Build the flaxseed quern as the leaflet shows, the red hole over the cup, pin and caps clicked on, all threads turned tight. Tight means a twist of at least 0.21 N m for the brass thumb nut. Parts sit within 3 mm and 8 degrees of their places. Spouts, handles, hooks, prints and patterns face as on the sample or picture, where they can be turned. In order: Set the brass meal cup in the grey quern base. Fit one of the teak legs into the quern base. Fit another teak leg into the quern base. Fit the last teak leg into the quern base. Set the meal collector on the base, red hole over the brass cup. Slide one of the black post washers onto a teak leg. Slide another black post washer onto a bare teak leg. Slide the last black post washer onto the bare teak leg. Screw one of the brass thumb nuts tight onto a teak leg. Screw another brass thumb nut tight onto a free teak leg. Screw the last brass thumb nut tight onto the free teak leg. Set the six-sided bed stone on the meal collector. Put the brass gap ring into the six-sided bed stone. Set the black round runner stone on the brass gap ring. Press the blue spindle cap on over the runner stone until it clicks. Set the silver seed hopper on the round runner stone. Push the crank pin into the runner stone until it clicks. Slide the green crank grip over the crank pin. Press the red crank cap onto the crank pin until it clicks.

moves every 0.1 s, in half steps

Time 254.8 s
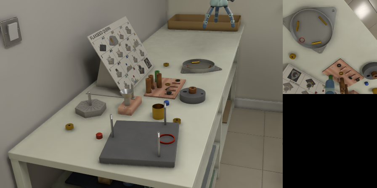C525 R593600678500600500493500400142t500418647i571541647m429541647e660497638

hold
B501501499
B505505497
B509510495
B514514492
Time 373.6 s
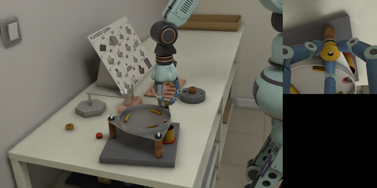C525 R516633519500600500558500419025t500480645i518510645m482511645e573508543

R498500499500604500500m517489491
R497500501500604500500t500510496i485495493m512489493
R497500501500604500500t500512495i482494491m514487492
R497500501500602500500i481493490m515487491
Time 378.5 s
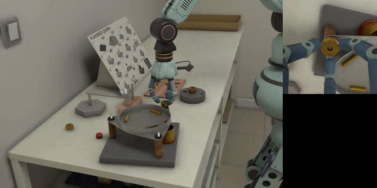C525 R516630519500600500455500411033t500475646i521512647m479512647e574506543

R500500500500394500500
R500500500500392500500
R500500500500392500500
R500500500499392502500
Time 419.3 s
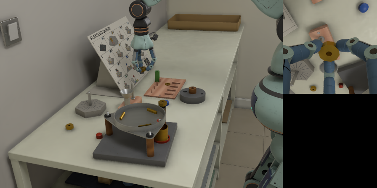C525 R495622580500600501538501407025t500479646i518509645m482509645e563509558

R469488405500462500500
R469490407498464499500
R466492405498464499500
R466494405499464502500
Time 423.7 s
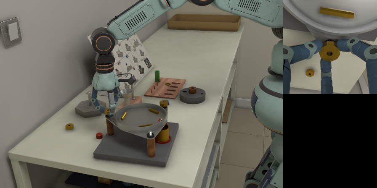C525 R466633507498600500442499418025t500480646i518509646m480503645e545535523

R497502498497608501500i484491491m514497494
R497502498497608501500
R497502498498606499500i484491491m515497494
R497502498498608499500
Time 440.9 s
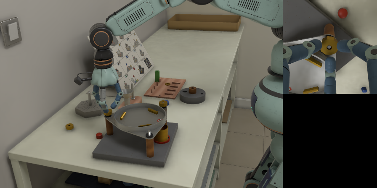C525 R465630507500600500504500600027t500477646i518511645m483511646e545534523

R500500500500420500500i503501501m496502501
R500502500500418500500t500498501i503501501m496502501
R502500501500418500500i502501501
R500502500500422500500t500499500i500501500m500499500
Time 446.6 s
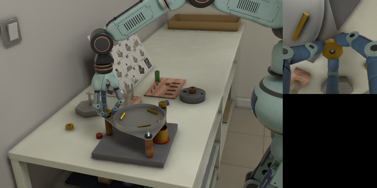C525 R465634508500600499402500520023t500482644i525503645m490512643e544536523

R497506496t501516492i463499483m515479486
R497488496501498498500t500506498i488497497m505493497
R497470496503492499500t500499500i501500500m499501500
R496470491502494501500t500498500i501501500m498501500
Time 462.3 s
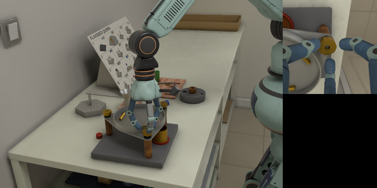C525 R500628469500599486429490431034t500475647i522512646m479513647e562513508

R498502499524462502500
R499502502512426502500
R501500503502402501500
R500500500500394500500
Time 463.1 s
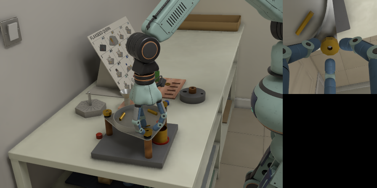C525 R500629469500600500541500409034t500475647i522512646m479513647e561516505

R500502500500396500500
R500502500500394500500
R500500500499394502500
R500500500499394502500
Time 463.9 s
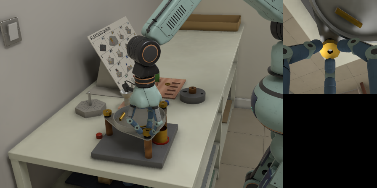C525 R500631469500600500597500525026t500479646i518511645m482511645e561517505

R500508500500534500500t500503499i496497499m505497499
R500506500500576500500t500510495i488493494m513492493
R500502500500602500500t500512494i485492492m516491491
R500502500500608500500t500512494i483492491m516490491
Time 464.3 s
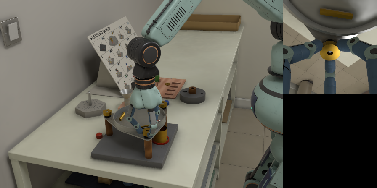C525 R500632469500600500599500487025t500479646i519509646m482511646e560517504

R500500500500610500500t500513494i483492491m517490491
R500500500500610500500m516489491
R501500498500610500500i483493492
R501500498498610499500t500512495
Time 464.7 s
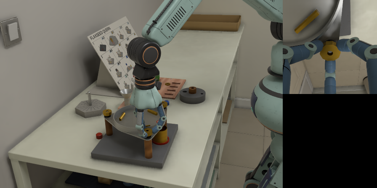C525 R500633470500600500558500419025t500480645i518509645m483511645e561517504

R500500500498610499500
R498500499500610500500
R498500499501610498500t500511495i484495492m515491492
R498500499500610500500t500512494i482494491m516490491
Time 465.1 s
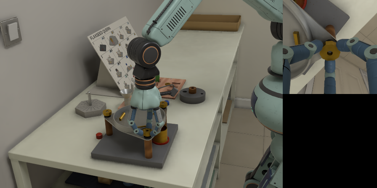C525 R500633469500600500469500405025t500480646i518509645m482510645e560517504

R498500499500608500500
R498500499500610500500
R498500499500610500500
R500500500499610502500
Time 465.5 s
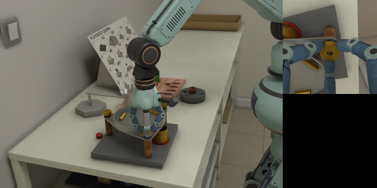C525 R500633469500600500409500458025t500480645i518509645m482510645e560517504

R499500502499608502500
R499500502498608499500
R500500500498610499500
R500502500500612500500i482495491m515488491
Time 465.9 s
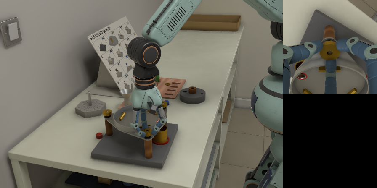C525 R500632469500600500407500538024t500480645i518508645m484512645e561517504

R500502500500610500500
R500500500498608499500t500511496i483497493m514490493
R499500502498610499500t500512495i482495492m516489491
R499500502500610500500m517489491
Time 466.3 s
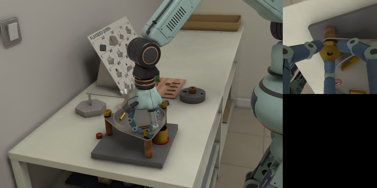C525 R500633469500600500465500594025t500480646i517510645m482510646e560517504

R502500501500610500500
R502500501500610500500i483495492m518490490
R500500500500610500500
R500500500500608500500
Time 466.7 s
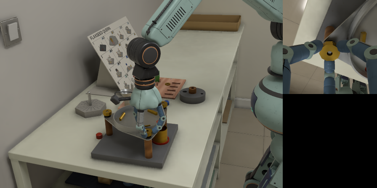C525 R500633469500600500546500589025t500480646i517510645m482510646e560517504

R502500501500584500500
R502502501500542500500t500511495i484497493m516490491
Rt500512494i482498492m517489490
Rm517488490
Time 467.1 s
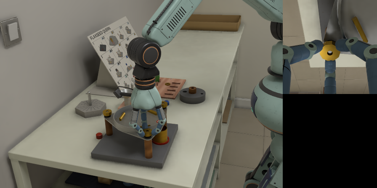C525 R500633469499600501576500565024t500480646i518508645m482511646e561517504

hold
R500496500498496499500t500506498i491498497m509494496
R500484500498488499500t500500501i500500501m501500500
R500480500500464500500t500498500i502501500m499501500
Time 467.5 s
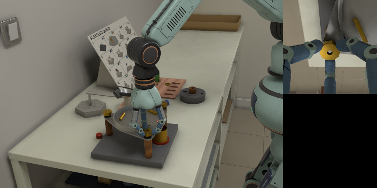C525 R500632469500600501574500567025t500479646i518508645m482511646e561517504

R500482500500426500500
R502494501500402500500i501500499
R500500500498396499500t500498500i501502500m498501500
R498500499500394500500i501502501m498501501
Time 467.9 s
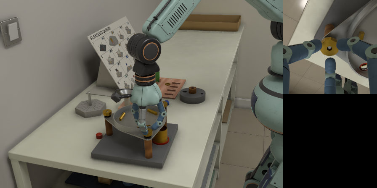C525 R500630470500600501526500596028t500478646i519509645m481512646e561516505

R500500500500392500500t500498501i502503502
R500500500500392500500m498500501
R500500500500394500500
R500500500500392500500
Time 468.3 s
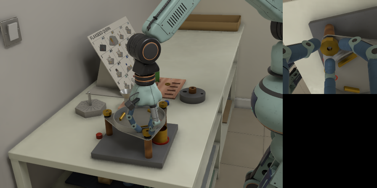C525 R500630469500600500439500580033t500476647i521512647m479512647e561516505

R500500500500394500500
R500500500500392500500
R500500500500392500500
R500500500500396500500
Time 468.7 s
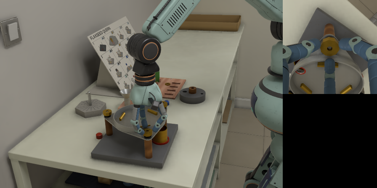C525 R500630469500600500401500512033t500475647i521512647m479512647e561515505

R500500500500394500500
R500500500500394500500
R500500500500392500500
R500500500500394500500
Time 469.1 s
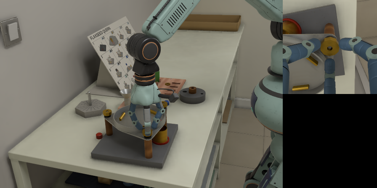C525 R500630469500600500422500437033t500475647i521512647m479512647e561515505

R500500500500392500500
R500500500500394500500
R500500500500394500500
R500500500500394500500
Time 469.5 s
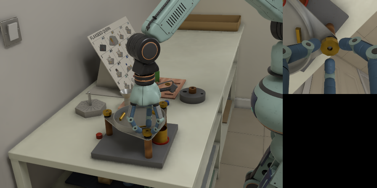C525 R500630469500600499492500400033t500475647i521512647m479512647e561516505

R500500500502394501500
R500500500502394501500
R501500498500394500500
R500500500500392500500
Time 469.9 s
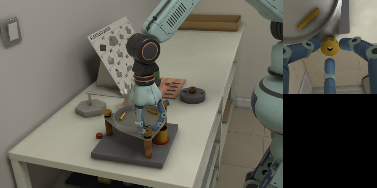C525 R500630469500600500559500419033t500475647i521512647m479512647e561516505

R500500500500394500500
R500500500500394500500
R500500500500394500500
R500506500500408500500t500503499i496498499m503498499
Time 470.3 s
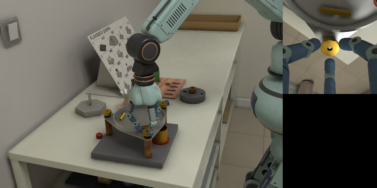C525 R500630469500600500600500496033t500475647i521512647m479512647e561516505

R500518500500438500500t500506498i492496497m508496497
R500520500500468500500t500505500i495498500m505498500
R500512500500498500500t500499500i500501500m500501500
R500508500500534500500t500504498i493495497m507497497
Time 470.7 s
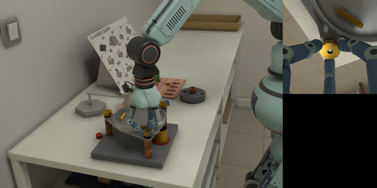C525 R500632469500600501597500524028t500478647i519511647m481511647e560517504

R500506500500576500500t500510495i486491492m514492493
R500504500500602500500t500514494i481489490m518489491
R500502500500608500500m517490491
R499502502500612500500
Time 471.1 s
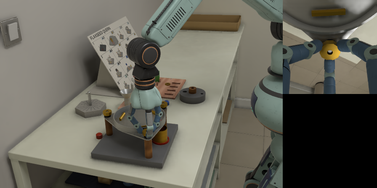C525 R500633469500600500595500468025t500479645i518510646m483509645e560517504

R499502502500610500500m516492491
R500502500500610500500
R500502500500608500500
R500502500500610500500
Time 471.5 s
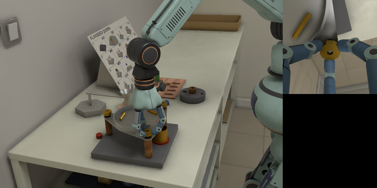C525 R500633469500600500531500405024t500479645i518510646m483509645e560517504

R500502500500610500500
R500502500500610500500
R500502500498610499500
R500502500498610499500
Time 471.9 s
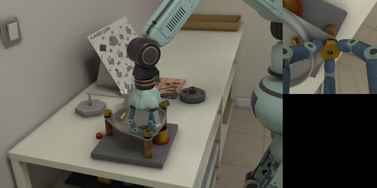C525 R500633469500600500451500413025t500479645i518510646m483509645e560517504

R500502500500610500500
R501502498500610500500
R501502498500610500500
R500502500500610500500
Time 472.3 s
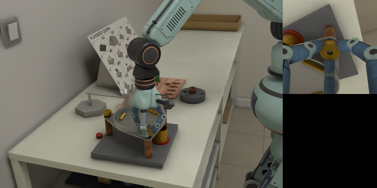C525 R500633470500600500403500477025t500479645i518510646m483509645e560517504

R500502500500610500500
R501502498500608500500
R499504497498610499500i481491490m513490493
R498504499498612499500
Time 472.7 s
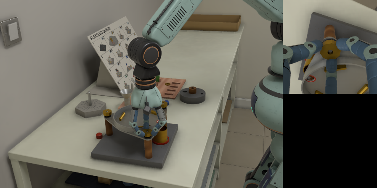C525 R500633470500600500417500556025t500479646i519508646m484511645e560517504

R498502499500612500500
R498502499500610500500
R498502499500610500500
R498502499500608500500
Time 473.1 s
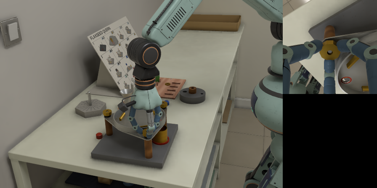C525 R500633469500600500486500599025t500479646i518510646m482509645e560517504

R498502499500608500500
R500502500500610500500m516492492
R500502500500610500500
R500502500500584500500
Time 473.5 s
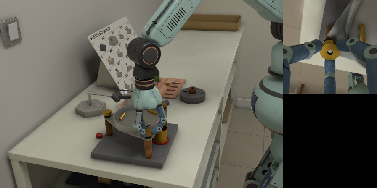C525 R500633469500600500563500578025t500479646i519507646m483511645e560517504

R499504502500542500500
Ri480496491m513487492
Ri480498491m513486491
hold
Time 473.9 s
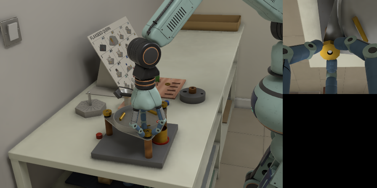C525 R500633469500600501576500565024t500480646i519505645m484513645e560517504

R500496500498496499500t500507497i490498496m507492496
R500486500498488499500t500501500i500499500m501500500
R500480500500464500500t500498500i502500500m499501500
R500482500499428502500
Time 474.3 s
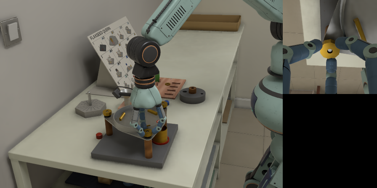C525 R500632469500600501570499571027t500478646i520506646m483513646e561516504

R502494501500404500500
R499502502500394500500t500499500i501504500m497500500
R498502499500394500500t500499501i501505501m496500501
R500500500500394500500t500498501i501505501m496499501
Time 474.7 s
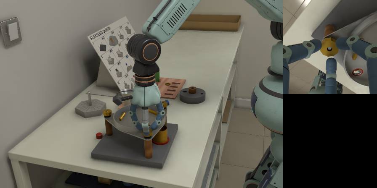C525 R500630469499600500506500600029t500477646i521507645m482513646e561516505

R500500500500394500500i500504501
R500500500500392500500
R500500500500394500500
R500500500500396500500
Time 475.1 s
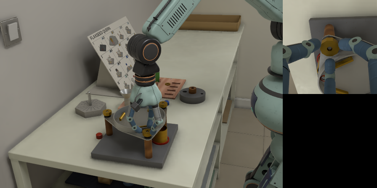C525 R500630469499600500433500574032t500476647i521512646m479512646e561516505

R500500500500394500500
R500500500500394500500
R500500500500396500500
R500500500500394500500
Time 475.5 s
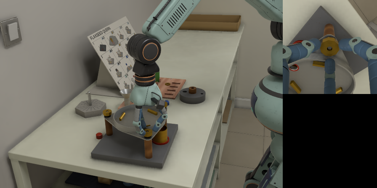C525 R500630469500600500400500494032t500476647i521512646m479512646e561516505

R500500500500392500500
R500500500500392500500
R500500500500394500500
R500500500500394500500
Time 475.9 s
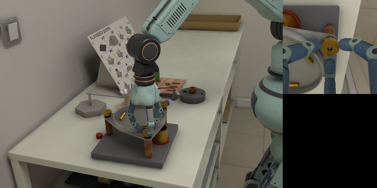C525 R500630469500600499436500423032t500476647i521512646m479512646e561516505

R500500500502396501500
R500500500502396501500
R500500500500394500500
R500500500500396500500
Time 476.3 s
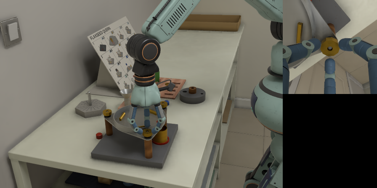C525 R500630469500600500510500400032t500476647i521512646m479512646e561516505

R501500503500394500500
R502500501500394500500
R500506500500410500500
R500516500500436500500
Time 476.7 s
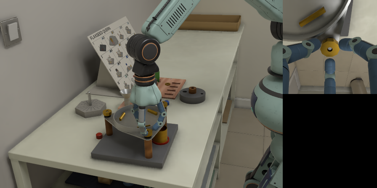C525 R500630470500600500575500434032t500476647i521512646m479512646e561516505

R500520500500468500500t500505500i496498500m504498500
R500512500500498500500
R500502500500534500500t500505500i496498500
R500500500500576500500t500503498i497498498m504497498
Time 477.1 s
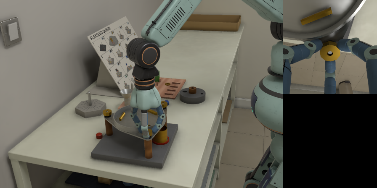C525 R500633470501600500577500436028t500478647i519511647m481512647e560517504

R500502500500600500500t500508496i490494495m510493495
R500502500500608500500t500511494i486492492m514490492
R502500501500610500500i485493492
R503502502500610500500t500511496i481493491m512490493
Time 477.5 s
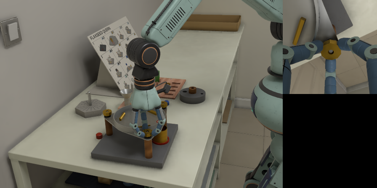C525 R499633469500600500510500400025t500481645i520510646m484511646e560517504

R503502502498610499500t500512495i479491489m513490492
R500500500498610499500t500511496i483492492m513491493
R500500500498610499500t500513494i482490490m516491491
R500500500500610500500t500514494m517490491
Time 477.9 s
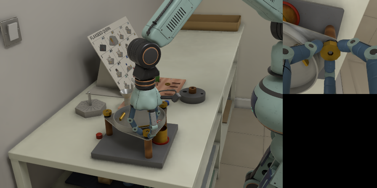C525 R500633470500600500434500425025t500480646i518511646m482510646e560517504

R500500500500610500500
R500500500500610500500i481490490
R499500502498608499500
R499500502498608499500
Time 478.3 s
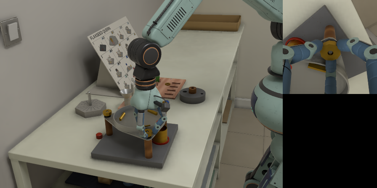C525 R500633470500600500400500497025t500480646i519508646m485513645e560517504

R500502500500610500500i479493489m512487491
R500502500500612500500i477497489m508483492
R498502499498608499500i476499489m505481493
R497502501497610501500i475500489m504480494
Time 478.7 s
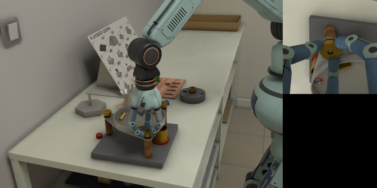C525 R500633469500600501429499570024t500480646i520506646m486513645e560517504

R499502502497612501500t501514493m510482492
R503500504498610499500t501514493i481496491m515485491
R503502504498610499500
R502502501500610500500
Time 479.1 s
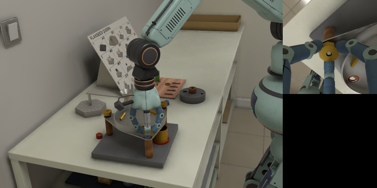C525 R500633470500600500504500600024t500480646i515510645m480510646e560518504

R502500501500610500500i484494492m517487491
R500500500500610500500
R501502498500586500500
R501502498500542500500i482500492m516483490
